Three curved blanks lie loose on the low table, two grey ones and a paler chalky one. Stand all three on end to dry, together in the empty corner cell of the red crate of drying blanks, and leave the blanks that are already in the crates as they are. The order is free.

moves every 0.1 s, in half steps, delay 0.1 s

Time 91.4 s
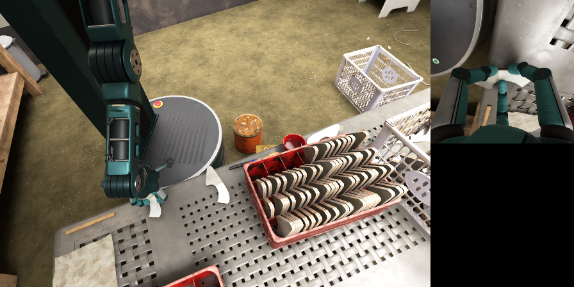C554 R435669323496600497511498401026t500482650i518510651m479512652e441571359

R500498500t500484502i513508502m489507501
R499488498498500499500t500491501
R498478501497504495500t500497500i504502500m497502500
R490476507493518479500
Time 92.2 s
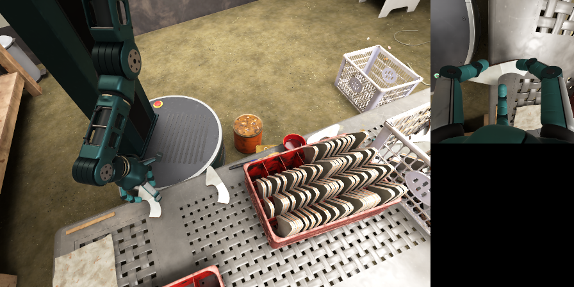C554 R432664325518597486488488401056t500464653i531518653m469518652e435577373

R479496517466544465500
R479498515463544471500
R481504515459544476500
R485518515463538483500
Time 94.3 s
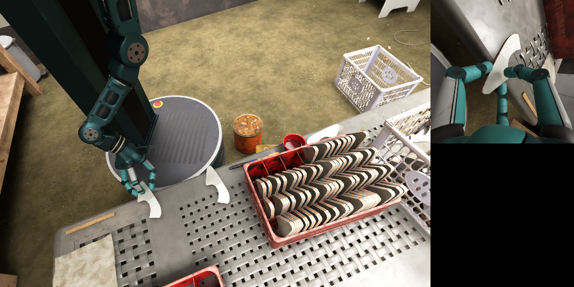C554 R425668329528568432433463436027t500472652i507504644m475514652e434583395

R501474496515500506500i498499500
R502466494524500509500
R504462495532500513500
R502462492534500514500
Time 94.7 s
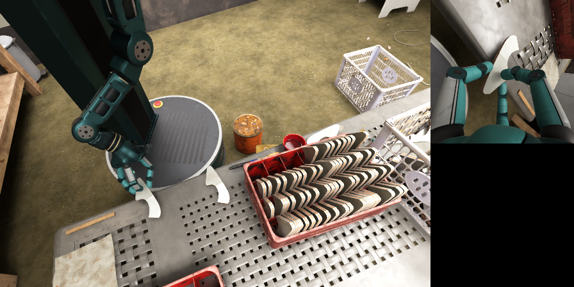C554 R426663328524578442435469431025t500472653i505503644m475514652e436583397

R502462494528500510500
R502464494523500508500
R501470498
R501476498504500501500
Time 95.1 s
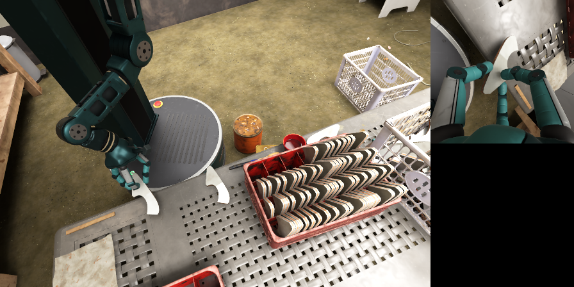C554 R426655328516590459437478426025t500472653i505503644m475514652e437583394

R500486500
hold
hold
hold
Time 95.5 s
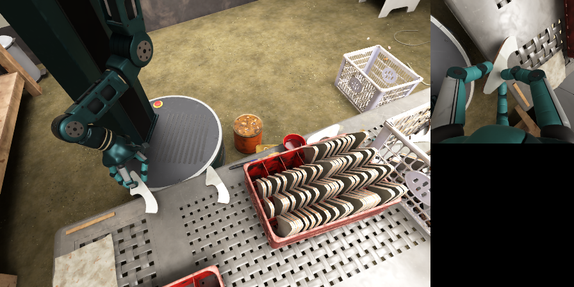C554 R426653328516590460437478426025t500472653i505503644m475514652e437583394

R508496500498492506500
R516490501496484513500
R529482500494474521500
R537474500492466529500
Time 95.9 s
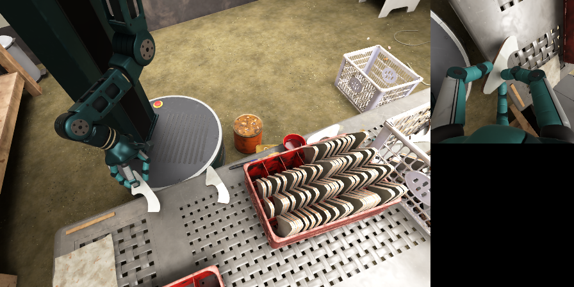C554 R428651328513590459445473421025t500472653i505503644m475514652e438583396

R546470500492460535500
R549468502491454539500
R551466502489452540500
R553466503489452540500
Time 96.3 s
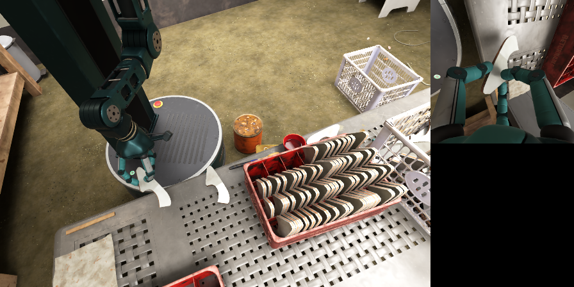C554 R438645328502590456482457412025t500472653i505503644m475514652e442584402

R553466503487450538500
R553466503488450536500
R555468503488450536500
R559470504488448536500
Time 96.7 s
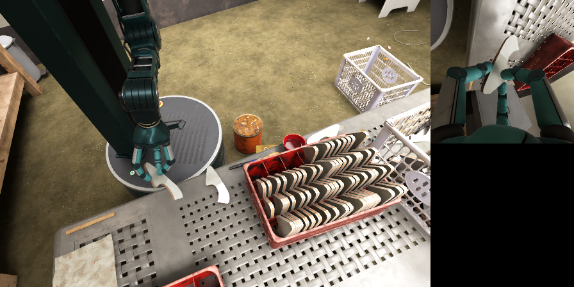C554 R449637328495584447528450418025t500472653i505503644m475514652e442584409

R560472507486448534500
R562472507487446532500
R566472508487446532500
R570472509487446530500
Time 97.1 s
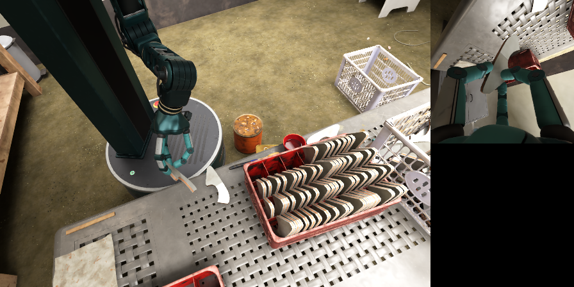C554 R464630330498576435573457447025t500472653i505503644m475514652e438583410

R576472511490444528500
R582470513492442529500
R587466514492442527500
R591464515493442525500
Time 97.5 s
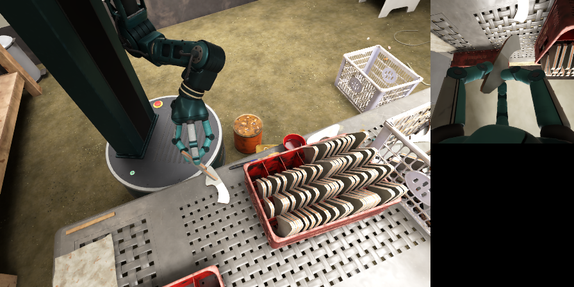C554 R480624332509573432594471482025t500472653i505503644m475514652e438584408

R595466516493442523500
R598470513493442523500
R597480509493440523500
R591490503494442521500
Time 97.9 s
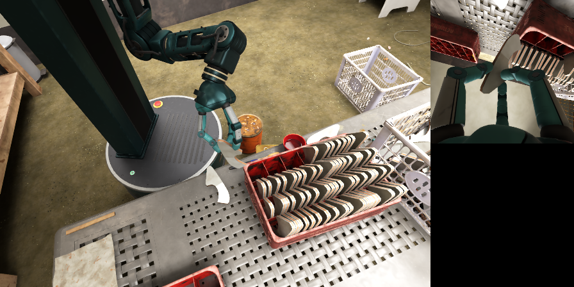C554 R501617336525573436596489525025t500472653i505503644m475514652e443584404

R569500499495448519500
R545506494496456515500
R524508494495470511500
R510508494496482505500
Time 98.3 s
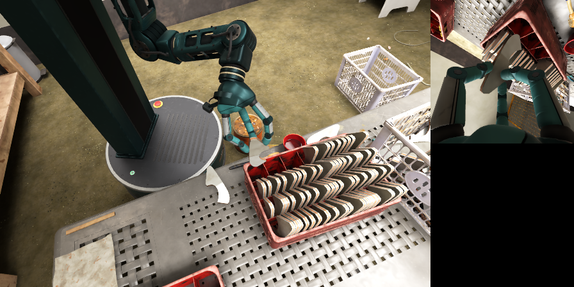C554 R515617336537575445581503558025t500472653i505503644m475514652e448583403

R502506499499490502500
hold
hold
R499506496
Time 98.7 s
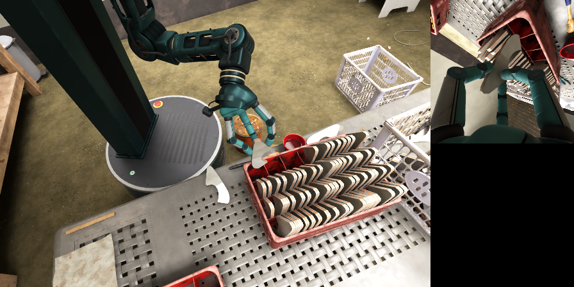C554 R516619335539575446577505563025t500472653i505503644m475514652e447584403

R500514494502502501500
R500524494504502501500
R499534496504502501500
R498544499
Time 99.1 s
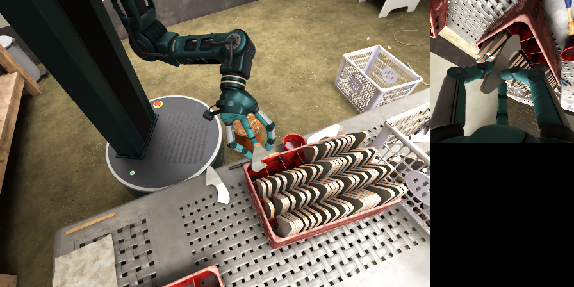C554 R516623334538576447578504563025t500472653i505503644m475514652e447584402

R500548500
R500550500
R500550500
R501550496
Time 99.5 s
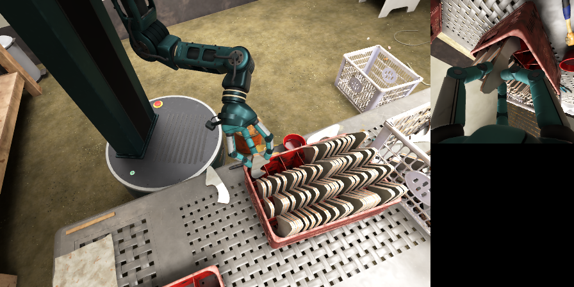C554 R516633334537576447578504562025t500472653i505503644m475514652e448583402

R503546490
R503538488
R503530488
R503522490
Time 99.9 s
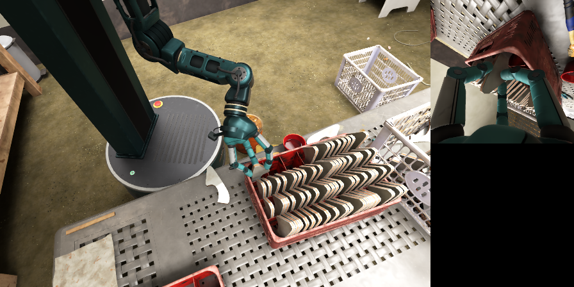C554 R517643332538576447578504562025t500472653i505503644m475514652e450583401

R502512494
R501504496
hold
hold
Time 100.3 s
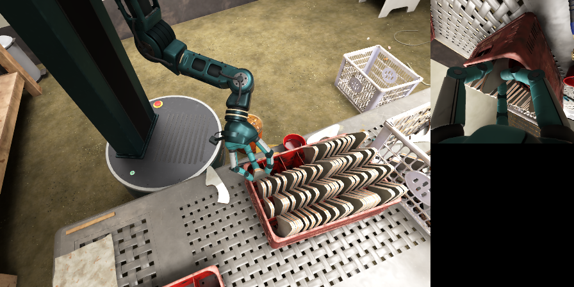C554 R517645331538576447578504562025t500472653i505503644m475514652e452583400

hold
Rt500509497m511494496
Rt500499500m501500500
R499498502i501501500m499500500
R499496504t500499500m499501500
R499484504t500499500i503502501m499501500
R498470506t500498500m498501500
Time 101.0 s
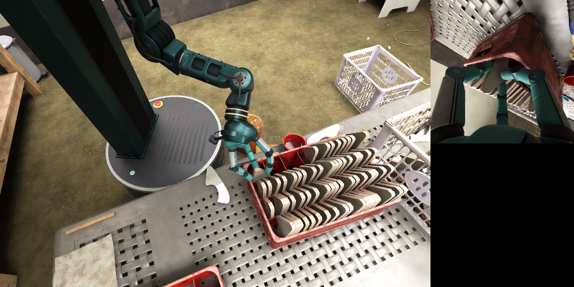C554 R517645331537576447578504562029t500470653i506504644m473516653e452583400

R496446513t500494500i515509505m495503500
R490434522500502500500t500496499i518510506m497502499
R465454529509514498500i517510506
R442490529518526497500i512507504
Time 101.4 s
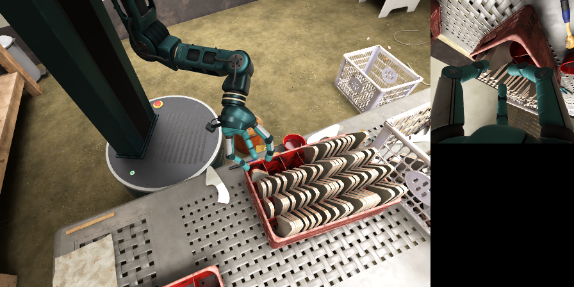C554 R515633335537577447579504561046t500465653i520512649m469518652e448583402

R429530517524534494500
R425560502529538494500i504502501
R432576483531540494500m500500501
R440580469530542496500
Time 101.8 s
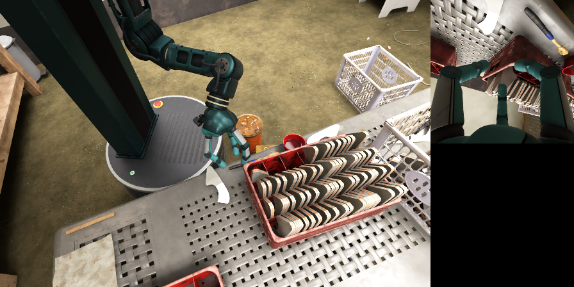C554 R499641337527585455592491538053t500465652i529517652m469518652e443584404

R455572467528538496500
R468560472526532497500
R480544482519524499500
R491528493511514499500
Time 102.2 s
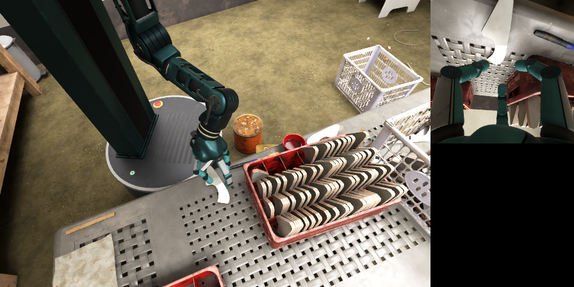C554 R490657331519593468598483508053t500465652i529517652m469518653e451583396

R498512499504508499500
hold
R500500500
hold
R500502500t500502501i499499501m503498500
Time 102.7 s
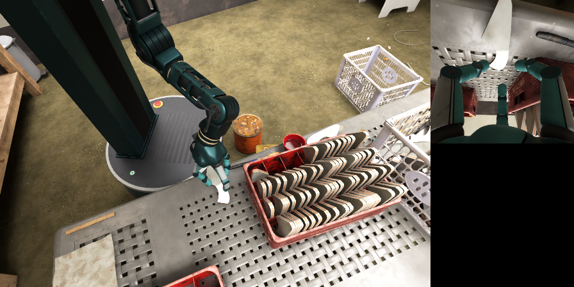C554 R489659331518593469598482504053t500465652i529517652m469518653e452583395

R500514500500498500500t500508501i494496501m508495500
R500526500t500512500i490494500m511494500
R500536500502498501500t500512500i489494500m511494500
R500538500t500505498i495497498m505497498
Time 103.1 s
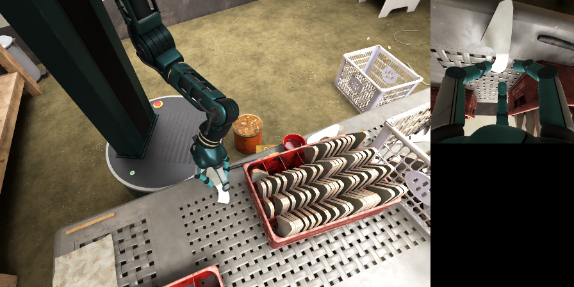C554 R489663331518593469598482505036t500475653i523513653m477513653e453582393

R500530500t500502500i499499500m502499500
R500520500t500501499i499499499m502499499
R500512500t500505499i495497498m506497498
R500508500t500506498i492495497m508495497
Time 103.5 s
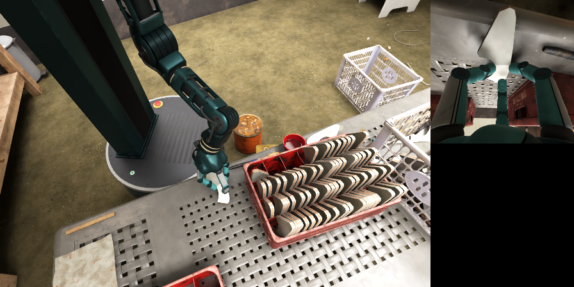C554 R489669331518594470598482505028t500478652i519511652m481511652e455582392

Ri493496498
R499506502500502500500m503498499
R495504509500506500500
R490502520500512500500
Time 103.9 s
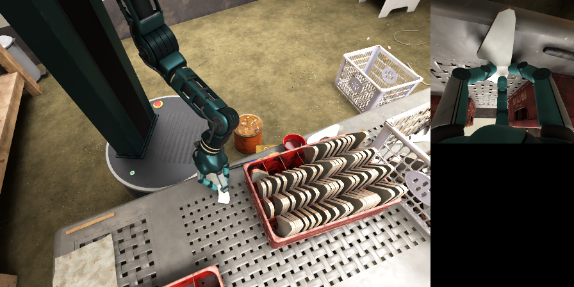C554 R489669331518593469598482504020t500480652i518510651m488507650e455582391

R484502535500520500500
R481500545500524500500t500506498i492496497m502499499
R483500539502518501500t500507497i491495496m503498498
R489500526502512501500
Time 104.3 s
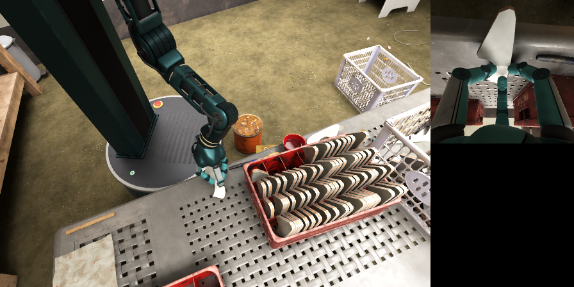C554 R486669337514593467598482492018t500481652i517510652m489507650e452583395

R494502515t500506498i491495496m503498499
R496502505t500505498i493496496m500500501
Rt500504499i494496497m498501501
Ri493496497m498501501
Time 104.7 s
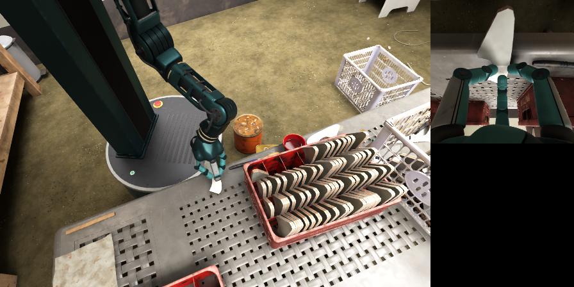C554 R485669340512593467598482486016t500482651i517510652m491505649e451583397

hold
Rt500499499i498499498m495503501
R500502500t500490501i506504500m487508503
Rt500484501i512507501m481511503
R500498500t500483502i513507502
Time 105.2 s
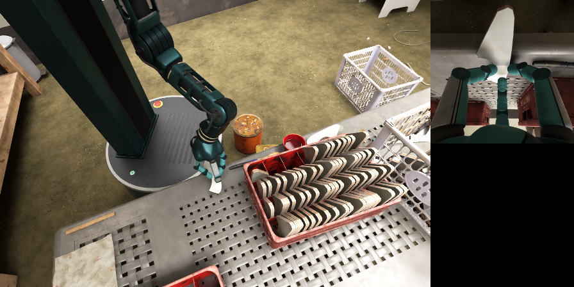C554 R485669340512594467598483486026t500478651i519511651m483510651e451583397

R500488500
R497478503496502501500t500497500
R493474519482512499500
R486474535464524496500
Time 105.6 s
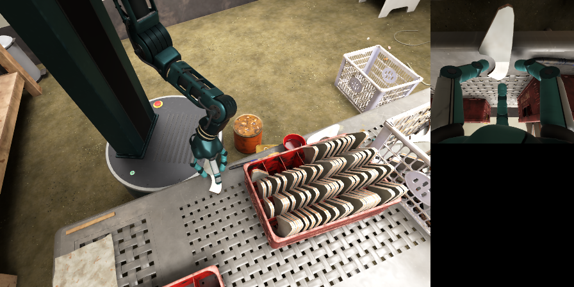C554 R484665341511593464597482485052t500465652i529517653m471517652e450583398

R480484548452530493500
R480498548451528490500
R483518537458522488500
R487532525470516489500
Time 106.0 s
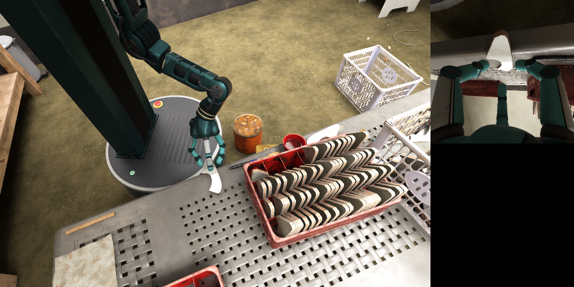C554 R480663350506574433592470474052t500465652i530517653m470517652e440584406

R492532512486508492500
R499524504
R500512500
hold
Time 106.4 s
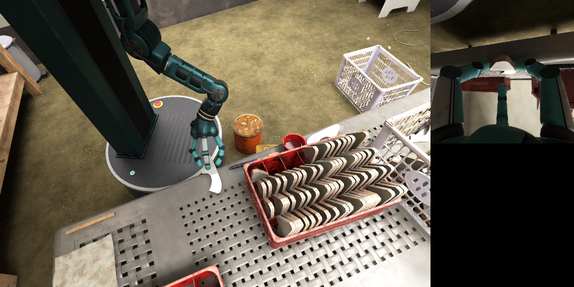C554 R479669352505567426589463473053t500465652i530517653m470517652e441584405

hold
R500500500500502500500t500502500i497498499m502499500
R500502500t500508500i492495499m507496500
R500502500500502500500t500511500i489494500m510494500
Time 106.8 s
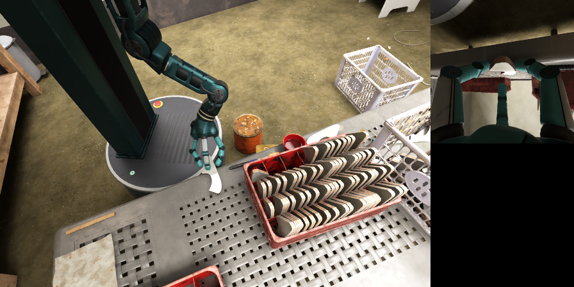C554 R479669352505567426589463472050t500466652i528516652m471517652e441584405

Rt500511500i490494500m510494500
Rt500502499i497498499m502499499
Rt500508496i489494494m507496496
Rt500514493i481489489m513493492
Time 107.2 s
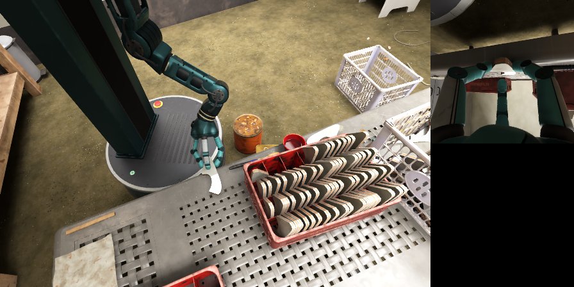C554 R479669352504567426588463472037t500471653i525514654m480512652e442584405

R500498500502500501500t500517493i479488489m515491492
R501490498504500501500t500518493i479488490m512493494
R501482498508500502500m506497498
R499474496516500501500m502499500
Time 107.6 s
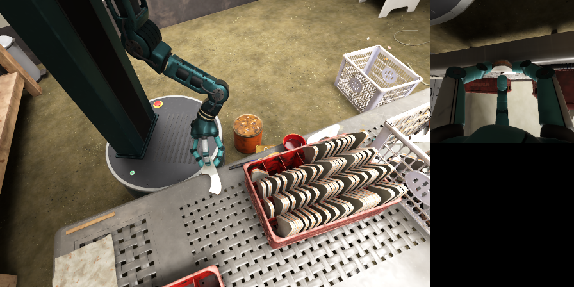C554 R479668351504569427589464471024t500472652i523513652m495503644e441584405

R499468496525500501500
R500464494532500503500
R500462492535500502500
R500462492531500500500
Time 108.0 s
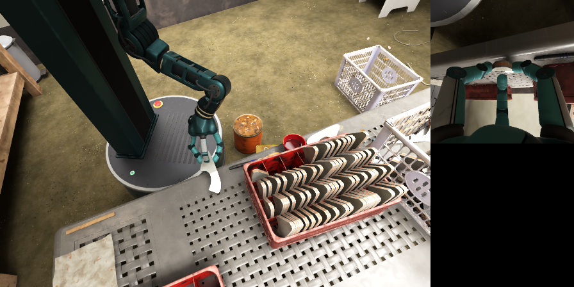C554 R479660351503584446589473463023t500473652i523513652m496503644e439584407

R501464496524500503500
R502470499514500502500
R501476498
hold
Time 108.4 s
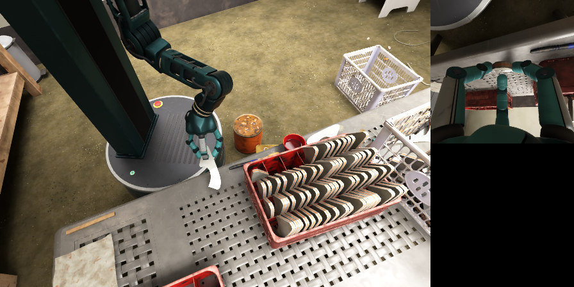C554 R479654351503590457589478460023t500473652i523514652m496503644e441584406

hold
R500500500
hold
R500498500500502500500
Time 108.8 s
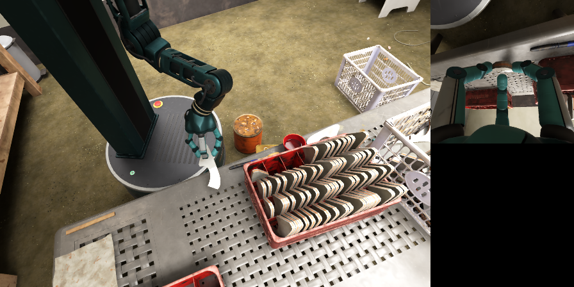C554 R479653350502590456589479460023t500473652i523514652m496503644e441584406

R504496501502508494500
R510494503504514487500
R515488506509522476500
R520482510511530468500
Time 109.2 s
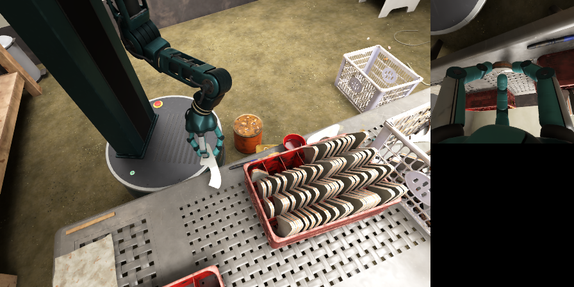C554 R480652351505591458584474453023t500473652i523514652m496503644e440584406

R524478511515538463500
R528476512518544459500
R530474513520546458500
R528472512522546460500
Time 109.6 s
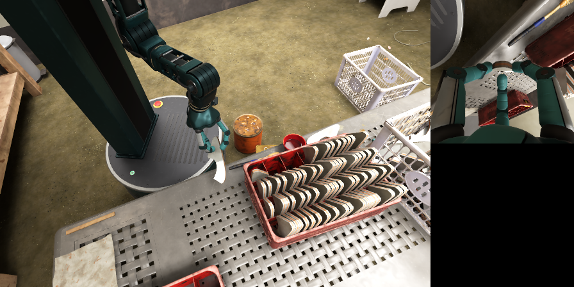C554 R487647354522592467552460424023t500473652i523513652m496503644e439584409

R528468512523548463500
R528466510525548463500
R527464508526548466500
R526462505530546469500
